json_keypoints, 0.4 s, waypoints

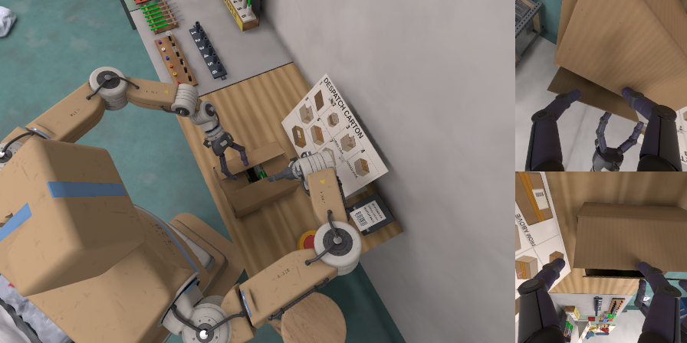R 500 -197 191, 16 30 -94, -88 48 1, 109, tips 0 -63 146, 0 63 146. L 416 -57 174, -16 -72 -67, 95 8 -31, 60, tips 0 39 146, 0 -38 146. Base. Camera 130 -288 1133, 31 17 -94, 58 -82 4
{"right": {"points": [481.6, -232.9, 304.1, 557.3, -227.3, 190.9, 443.5, -165.7, 191.8], "thumb": [0.0, -62.6, 146.3], "index": [0.0, 63.4, 145.8]}, "left": {"points": [434.4, 29.4, 254.5, 453.8, -54.1, 161.4, 377.8, -60.6, 186.0], "thumb": [0.0, 39.1, 145.9], "index": [0.0, -37.7, 146.5]}, "base": [0.0, 0.0, 0.000]}

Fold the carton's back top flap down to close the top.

{"right": {"points": [490.1, -214.2, 259.1, 560.9, -206.4, 146.5, 459.5, -150.4, 146.2], "thumb": [0.0, -62.5, 146.3], "index": [0.0, 60.3, 147.9]}, "left": {"points": [435.6, 31.0, 253.2, 455.2, -52.4, 159.7, 377.8, -59.0, 185.1], "thumb": [0.0, 40.2, 145.9], "index": [0.0, -38.2, 146.5]}}
